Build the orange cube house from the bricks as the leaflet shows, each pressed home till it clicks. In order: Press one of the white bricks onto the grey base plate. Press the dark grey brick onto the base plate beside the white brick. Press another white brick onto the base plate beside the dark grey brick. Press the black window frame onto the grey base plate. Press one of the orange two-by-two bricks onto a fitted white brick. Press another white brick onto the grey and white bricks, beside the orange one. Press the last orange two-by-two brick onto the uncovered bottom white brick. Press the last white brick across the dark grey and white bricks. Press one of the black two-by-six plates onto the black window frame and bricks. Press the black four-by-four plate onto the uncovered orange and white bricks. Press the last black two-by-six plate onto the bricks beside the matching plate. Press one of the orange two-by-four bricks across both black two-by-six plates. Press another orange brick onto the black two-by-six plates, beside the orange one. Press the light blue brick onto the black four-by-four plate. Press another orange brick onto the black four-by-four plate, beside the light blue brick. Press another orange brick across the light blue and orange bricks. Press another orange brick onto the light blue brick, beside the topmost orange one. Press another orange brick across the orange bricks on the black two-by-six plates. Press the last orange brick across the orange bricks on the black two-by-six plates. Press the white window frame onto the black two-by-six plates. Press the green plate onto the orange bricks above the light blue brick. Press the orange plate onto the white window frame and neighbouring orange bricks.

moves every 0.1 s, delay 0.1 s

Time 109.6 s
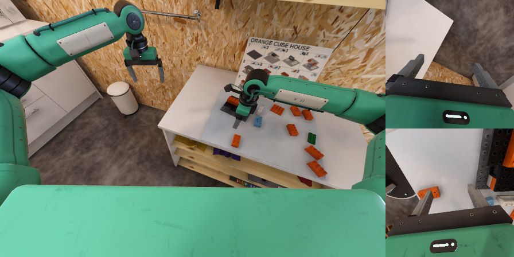C555 R555625342501600501544498590078e638565300 L451587374500600499400500500110e379544317

R498516464499496500500
R498512476
R499507488500499500500
hold
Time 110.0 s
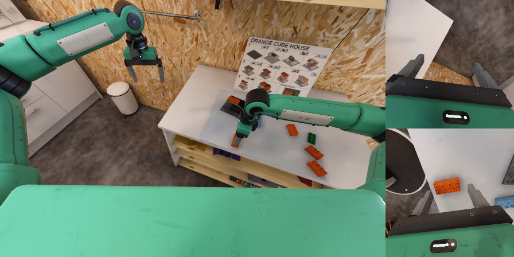C555 R554631329501600500539499592078e640568297 L451587374500600499400500500110e379544318

R500499499
hold
R500501499
R500511499499500500500
R500519499e497506502
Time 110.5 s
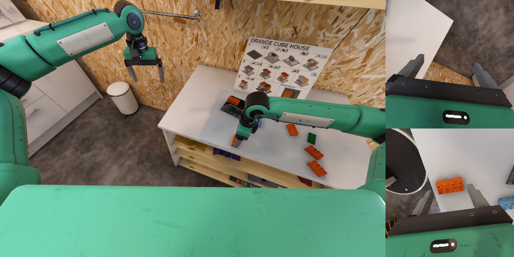C555 R554632328501600501539499592078e640569297 L451587374500600499400500500110e379544317

R499516500
R499507500
R500502499
hold
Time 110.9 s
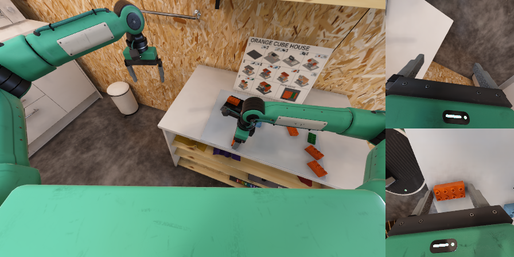C555 R554638328501600500539500592078e640570297 L451587374500600499400500500110e379544317

hold
R500499499500499500460
R499499499500499500460
R499499499500500500460
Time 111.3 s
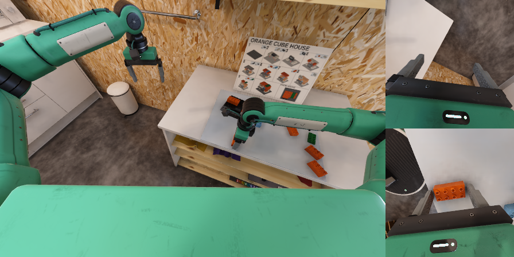C555 R554638328501600500538500592063e640570297 L451587374500600499400500500110e379544317

R500499499500500500490
R500499500500500500490
R500499500500500500490
R500499499
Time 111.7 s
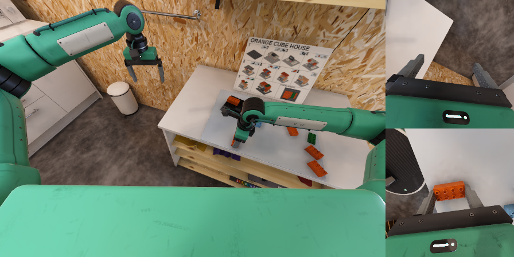C555 R554638328501600499538500592063e640570297 L451587374500600499400500500110e379544317

hold
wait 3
R500487499
R500474502501499500500
R502471516501490500500
